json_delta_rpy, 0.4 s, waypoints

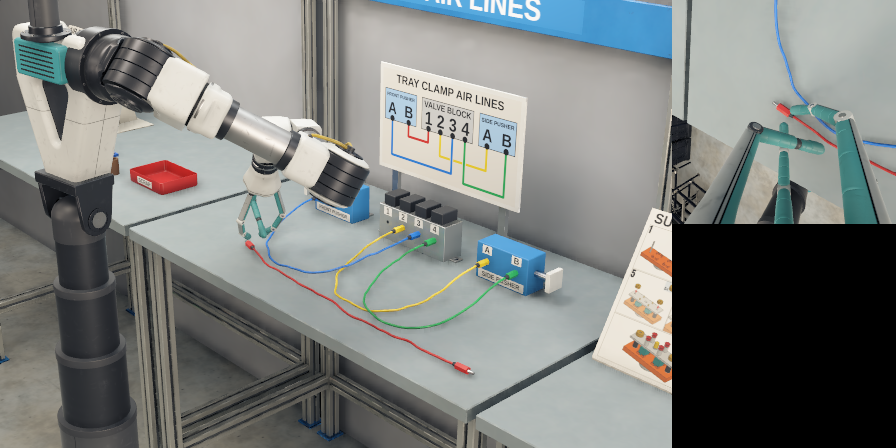R 460 -19 49, 17 38 -91, -37 -83 -42, 46, tips 0 53 154, 15 9 199, -15 9 199. Base. Camera -1097 -1633 980, 70 61 -38, 66 -75 0

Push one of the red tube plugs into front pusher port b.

{"arm": {"position": {"x": -1.7, "y": 2.9, "z": -8.2}, "rotation": {"roll": 0.2, "pitch": 0.0, "yaw": 0.3}, "thumb": {"thumb_x": 0.0, "thumb_y": 0.1, "thumb_z": -0.1}, "index": {"index_x": 0.1, "index_y": -0.2, "index_z": -0.5}, "middle": {"middle_x": 0.1, "middle_y": 0.0, "middle_z": 0.1}}, "base": {"forward": 0.0, "left": -0.1, "turn_left": 0.0}}
